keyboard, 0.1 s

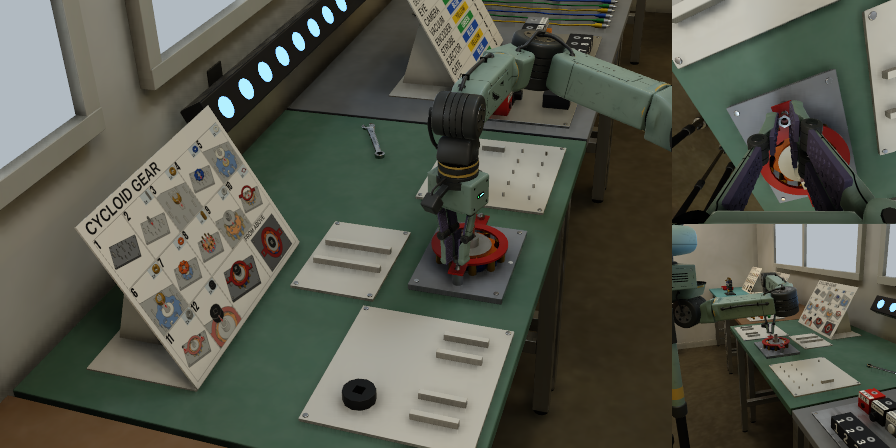R 151 843 1290, 0 100 0, -76 0 65, 11. Base. Camera 912, -3 52 86, 100 6 0

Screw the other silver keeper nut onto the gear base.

> f2 x4
